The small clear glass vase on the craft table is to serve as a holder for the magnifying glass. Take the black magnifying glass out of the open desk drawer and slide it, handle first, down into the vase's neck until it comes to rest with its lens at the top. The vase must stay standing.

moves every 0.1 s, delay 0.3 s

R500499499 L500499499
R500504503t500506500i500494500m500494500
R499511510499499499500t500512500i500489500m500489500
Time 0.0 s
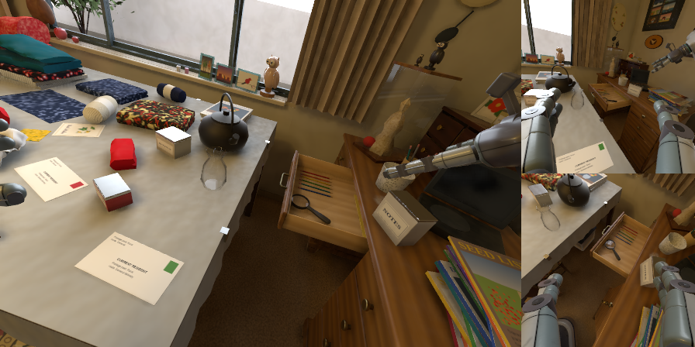C535 R578534325491574567592481534126t500425646i512574647m488574647e647548248 L441540294571507570571488430126t500575645i512426647m488426647e384604190

R498519518498497498500t500511500i500489500m500489500
R497525526497496498500t500507500i500497500m500497500
R497529531496496498500t500504501i500497501m500497501
R497531535496495497500t500497500i500498500m500498500 L500498498
R497531538495494496500t500500499
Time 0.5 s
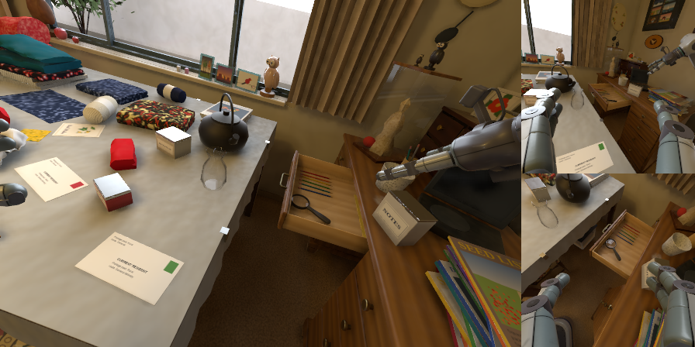C535 R577541332490576565590480538109t500437646i512562647m488562647e647548248 L441540294571507570571487430126t500575645i512426647m488426647e384604190

R496530539495494496500t500502499i500498499m500498499
R496528539495494497500t500506500i500497500m500497500e493500536
R497527540494493496500t500516501i500489501m500489501
R496526541494492496500t500501500i500499500m500499500
R496526542493491496500t500506500i500494500m500494500
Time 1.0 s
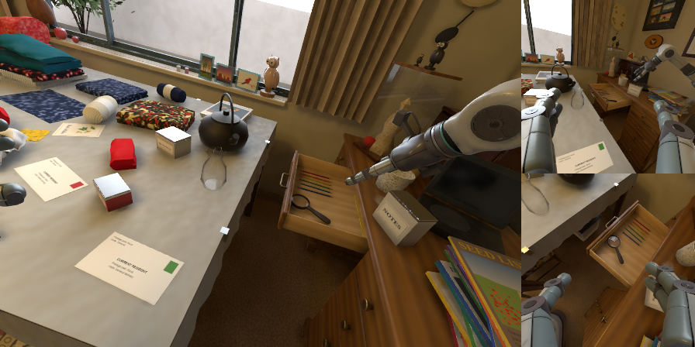C535 R575559352489583555585479549104t500439646i512560647m488560647e646545258 L441540294571507570571487430126t500575645i512426647m488426647e384603190

R496525542493491496500t500493499i500505499m500505499
R496525543493491497500
R496524542493490497500t500494499
R496524542493490497500
R495525542493490497500
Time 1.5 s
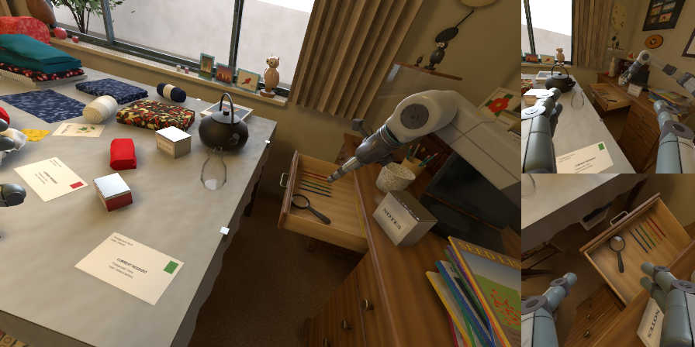C535 R573574375487590541574481564094t500444646i512555647m488555647e640547279 L441540294571507570571487430126t500575645i512426647m488426647e384603190

R495527542493489497500
R496529541493488497500
R497530538493489498500
R497532534493489498500e457510534
R497537530493489498500
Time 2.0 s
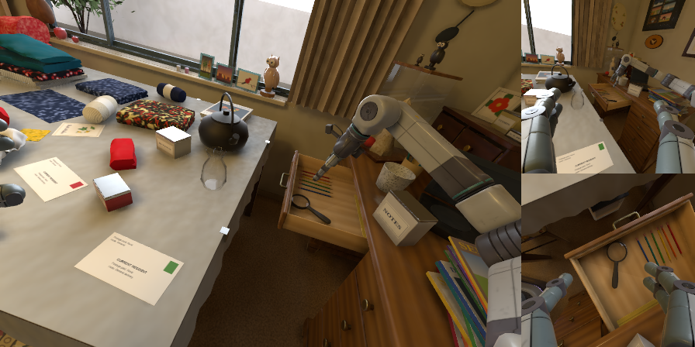C535 R571590399485596524558489580101t500440645i512559647m488559647e625555302 L441540294571507570571487430126t500575645i512426647m488426647e384603190

R497537524495491499500
R498535515497495499500
R500527507499498499500
R501521502
R500512500
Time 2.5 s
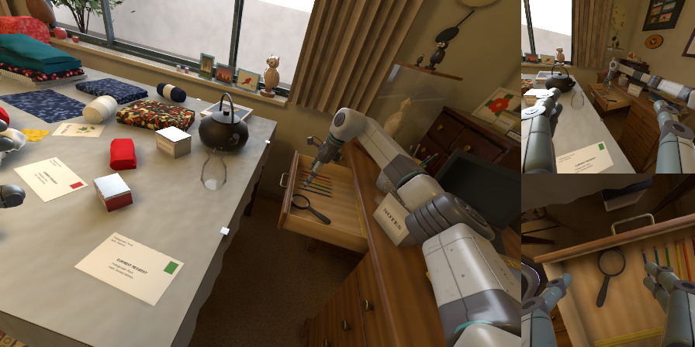C535 R570610415484598507542500591101t500440645i512559647m488559647e604561318 L441540294571507570571487430126t500575645i512426647m488426647e384603189

hold
hold
hold
hold
hold
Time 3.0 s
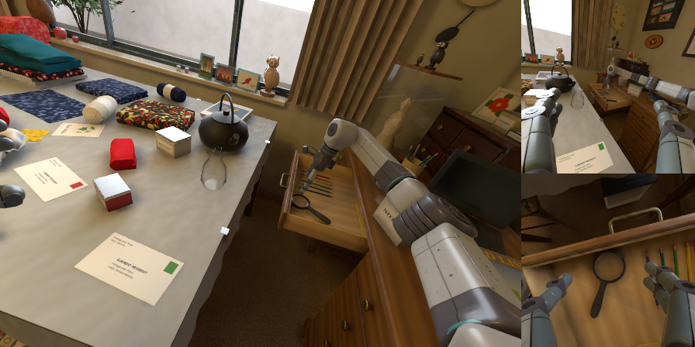C535 R569619417484599507541500591101t500440645i512559647m488559647e599565320 L441540294571507570571487430126t500575645i512426647m488426647e384603189

hold
R500496497
hold
R500496497
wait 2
R501505499t500501500i500499500m500499500
R502513499
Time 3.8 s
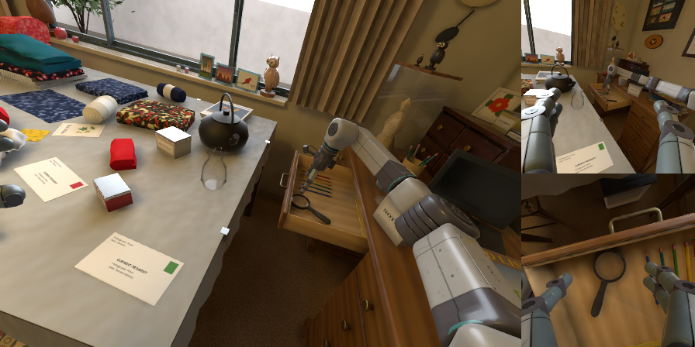C535 R570618416484599507541500591101t500440645i512559647m488559647e600564320 L441540294571507570571487430126t500575645i512426647m488426647e384603189

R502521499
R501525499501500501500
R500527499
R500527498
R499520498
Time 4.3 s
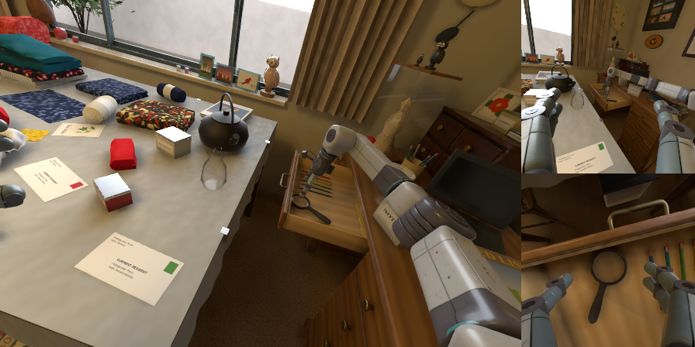C535 R570625416484599507541500591100t500441645i512558647m488558647e600566320 L441540294571507570571487430126t500575645i512426647m488426647e384603189

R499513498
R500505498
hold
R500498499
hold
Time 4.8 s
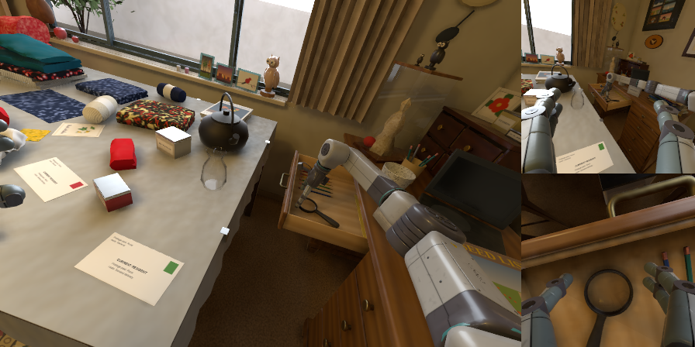C535 R570637416484598507541500591100t500441645i512558647m488558647e599571319 L441540294571507570571487430126t500575645i512426647m488426647e384603189

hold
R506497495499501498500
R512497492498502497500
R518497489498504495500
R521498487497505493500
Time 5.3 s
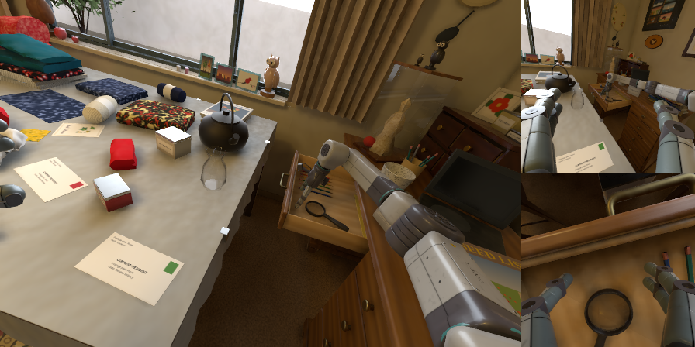C535 R571638416484598507541500591100t500441645i512558647m488558647e598571319 L441540294571507570571487430126t500575645i512426647m488426647e384603189

R522498487496507492500
R519498489495507492500
R516498491497505494500
R511498493499502497500
R506498495
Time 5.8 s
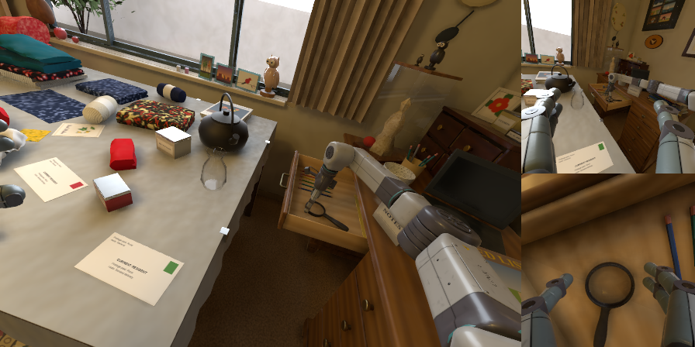C535 R581638411496600502550500587100t500441645i512558647m488558647e603570317 L441540294571507570571488430126t500575645i512426647m488426647e384603190

hold
hold
R500498499
R500500499
R500503499499501499500
R499504499
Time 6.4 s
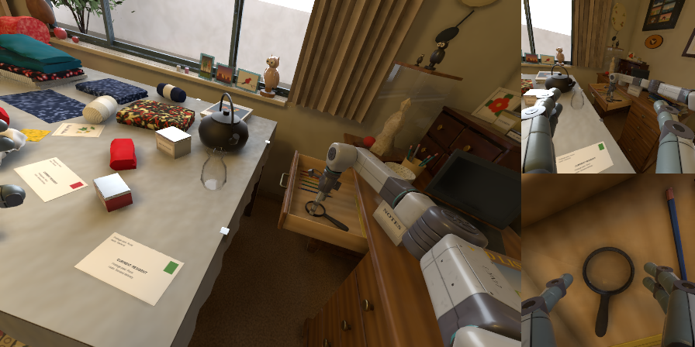C535 R585638409500600500552500585100t500441645i512558647m488558647e605569316 L441540294571507570571487430126t500575645i512426647m488426647e384603190

R498503500500500500500
R500503499
R500503498
R500504498
R500504499
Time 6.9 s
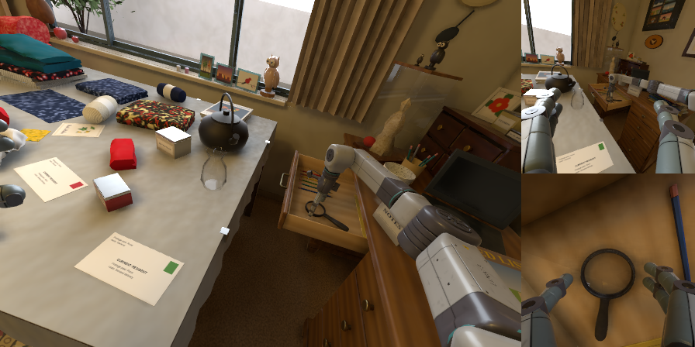C535 R585640409501600499553500585100t500441645i512558647m488558647e603570317 L441540294571507570571487430126t500575645i512426647m488426647e384603189

R500504499
R500498498
hold
hold
hold
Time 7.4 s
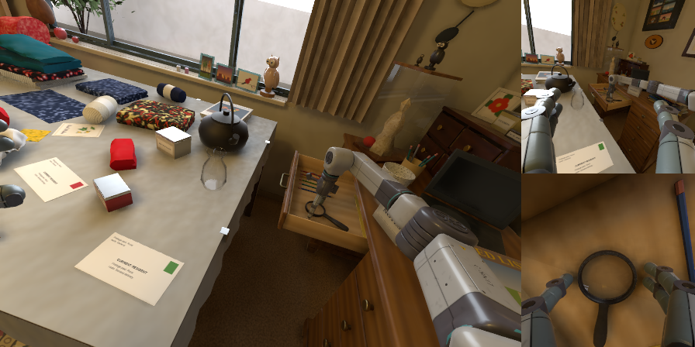C535 R585642410500600500553500585100t500441645i512558647m488558647e603571318 L441540294571507570571488430126t500575645i512426647m488426647e384604190

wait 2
Rt500501500i500498500m500498500
Rt500507500i500493500m500493500
Rt500512500i500488500m500488500
Ri500488500m500488500
Rt500507500i500488500m500488500
Rt500502500i500488500m500499500
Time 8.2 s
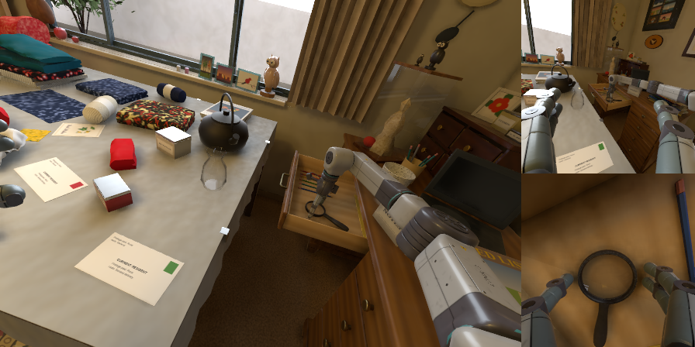C535 R585642409501600500553500585096t500443645i512556646m488556647e603571317 L441540294571507570571487430126t500575645i512426647m488426647e384603190

Rt500497500i500499500m500498500
Rt500508501i500494500m500491500
Rt500519499i500487499m500484499
Rt500524499i500484499m500482499
Rt500524497i500479497m500477497
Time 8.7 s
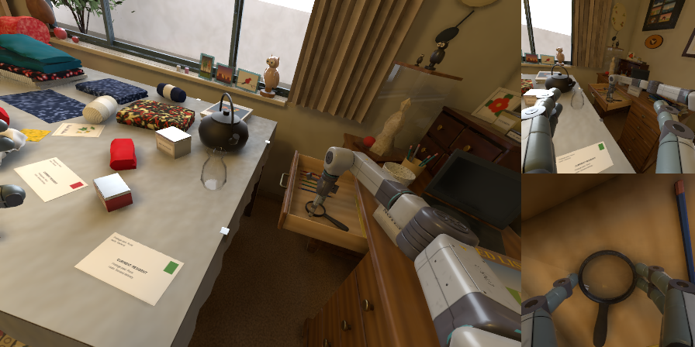C535 R585642409501600500553500585079t500449645i512545646m488547647e603571317 L441540294571507570571487430126t500575645i512426647m488426647e384603190

R499492499t500527496
R499485499
R500474498
R500466498
R500461499
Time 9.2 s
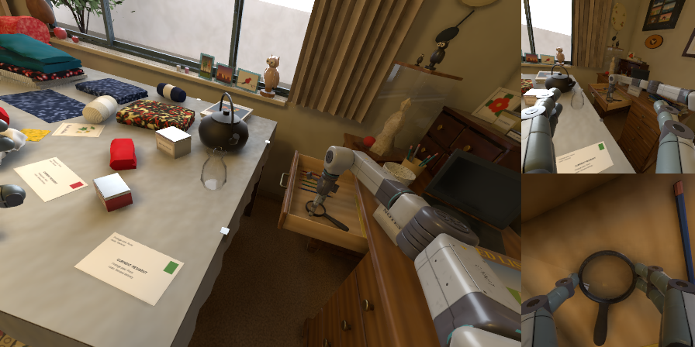C535 R585641409501600499553500585075t500452646i512543646m488545647e603570317 L441540294571507570571487430126t500575645i512426647m488426647e384603189

R499461499
R500469498
R499479498
R499488498
R499494499
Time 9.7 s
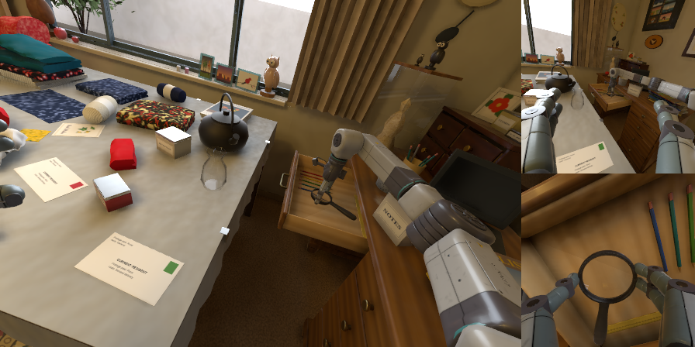C535 R585624410500600500553500585075t500452646i512543646m488545647e605565317 L441540294571507570571487430126t500575645i512426647m488426647e384603189

hold
hold
R497489497503502499500
R494479497507504499500
R491469497510506499500
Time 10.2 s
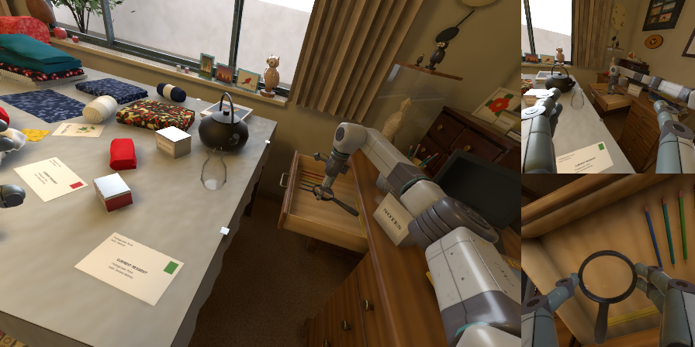C535 R585620409500600500553500585075t500452646i512543646m488545647e605563317 L441540294571507570571487430126t500575645i512426647m488426647e384603189

R487464497512508499500
R482460497514509500500
R478457498515509500500
R474456499516509501500
R470457499516509501500
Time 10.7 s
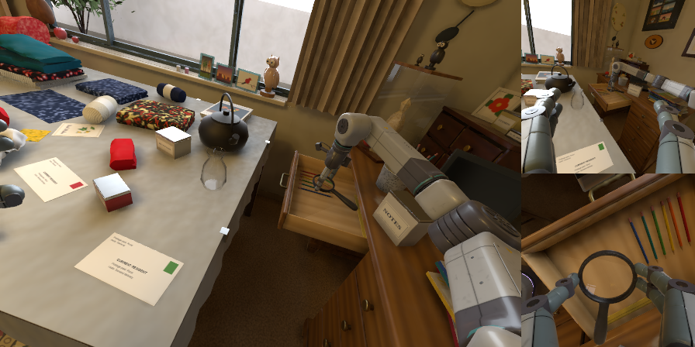C535 R580607409503599516561486578075t500452646i512543646m488545647e612560313 L441540294571507570571488430126t500575645i512426647m488426647e384603189

R468457499516509502500
R466458499516508502500
R464461499516508502500
R462462498516508503500
R461463498515508503500
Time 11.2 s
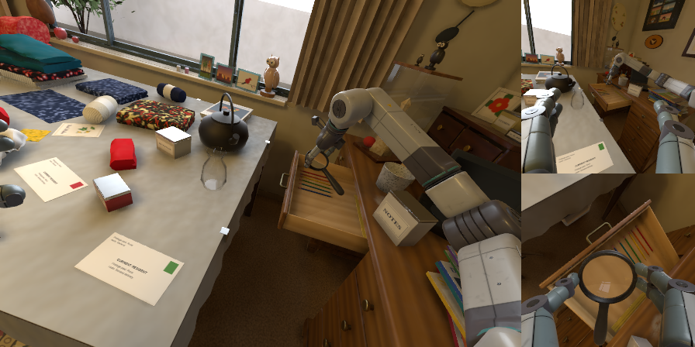C535 R565584410506590544574467559075t500452646i512543646m488545647e616556310 L441540294571507570571487430126t500575645i512426647m488426647e384603190

R460465497515507504500
R458467496516506504500
R457468495516506504500
R455469493517507505500
R455472492517506505500e475495513
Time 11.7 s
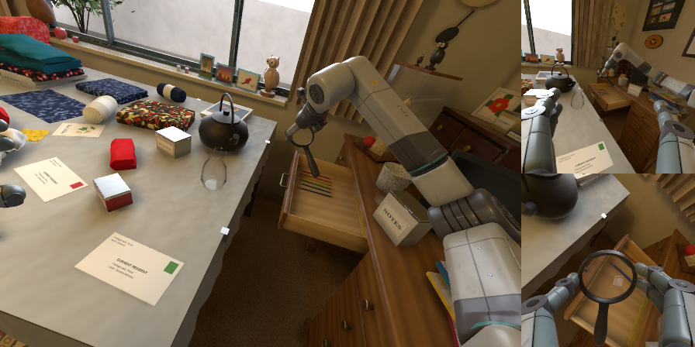C535 R544565410509574567583457536075t500452646i512543646m488545647e609555315 L441540294571507570571487430126t500575645i512426647m488426647e384603190

R455474490516505506500
R455476488517505506500
R455480486517505506500
R456482484517504507500
R457485480517503507500e472491508
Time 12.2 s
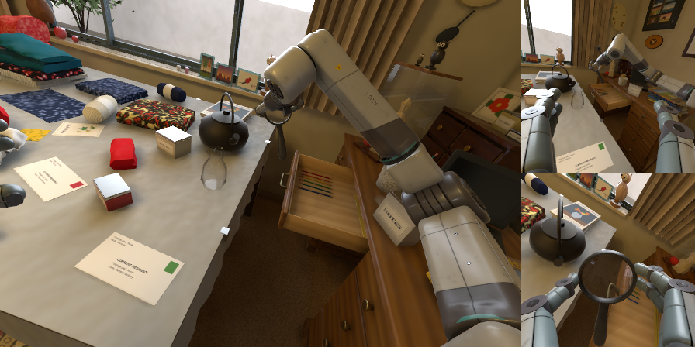C535 R520550407511552585590459513075t500452646i512543646m488545647e597552322 L441540294571507570571487430126t500575645i512426647m488426647e384603190

R458488478517503507500e473481506
R461491475517502507500e474477504
R463495473516502507500e472476503
R468499474515501506500e472470500
R474501476513501505500e475470498
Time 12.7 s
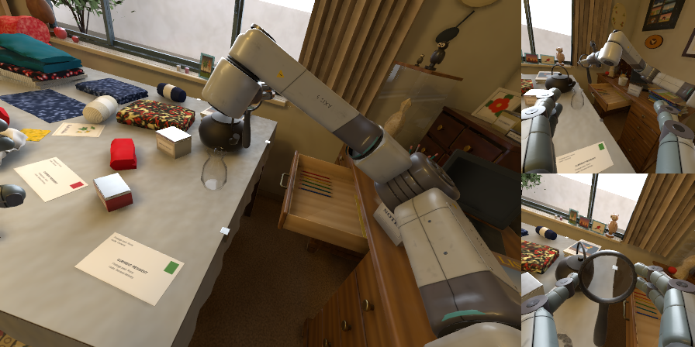C535 R497542398513524596595469495075t500452646i512543646m488545647e583548327 L442540294571507570571487430126t500575645i512426647m488426647e384603190

R483500480509501505500e480475497
R489501484506500503500e483482497
R495500492503500501500
hold
hold
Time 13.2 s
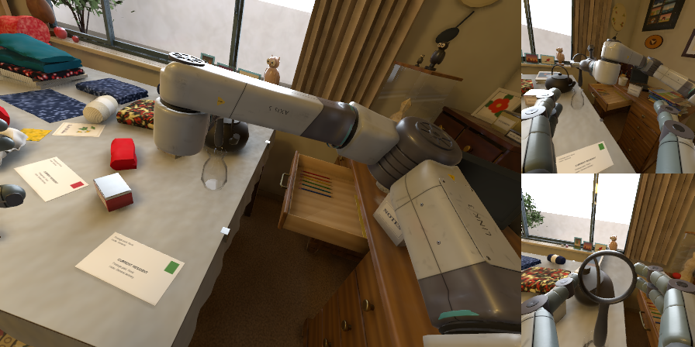C535 R483542386513502599597481487075t500452646i512543646m488545647e571533326 L442540294571507570571487430126t500575645i512426647m488426647e385603190

hold
hold
hold
R501499499
hold
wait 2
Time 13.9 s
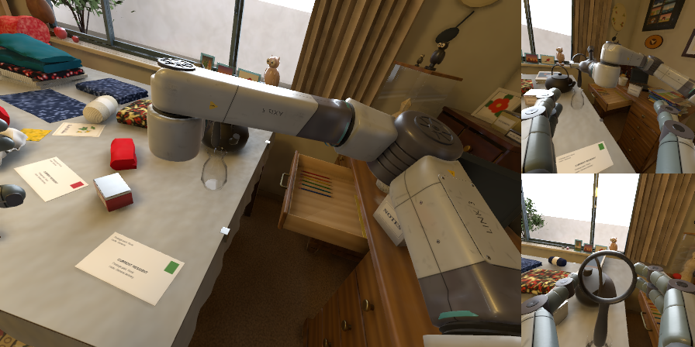C535 R482542385513500599597482487075t500452646i512543646m488545647e569531326 L442540294571507570571487430126t500575645i512426647m488426647e385603190

R501501504500500501500
R502503509e496500500
R503507510e497496499
R502509508e496495499
R502511505e493493498
R501514503500501501500e491494499
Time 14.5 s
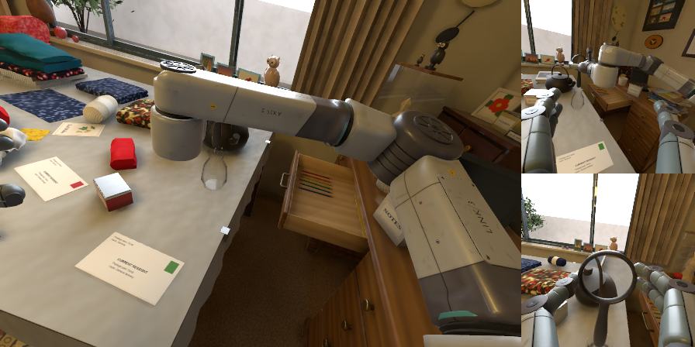C535 R482544388513501599598483487075t500452646i512543646m488545647e569530326 L442540294571507570571487430126t500575645i512426647m488426647e385603190

R501515501500501501500e490494499
R501517499e489494499
R501523499e487494499
R501524499e484492497
R501526499e482495499
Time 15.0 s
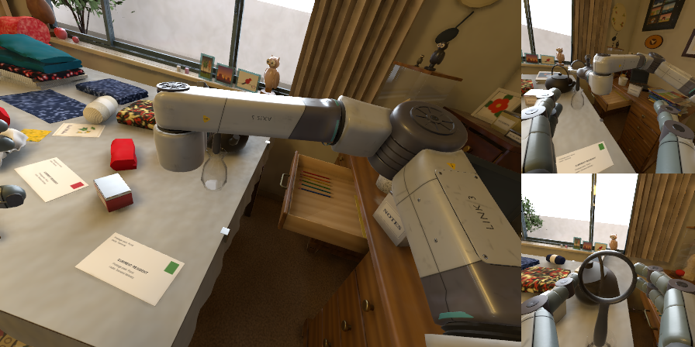C535 R482552390514501599598483486075t500452646i512543646m488545647e566526325 L442540294571507570571487430126t500575645i512426647m488426647e385603190

R501526499e486505502
R500526499
R500522499
R501516499e490508502
R502510499e490503500
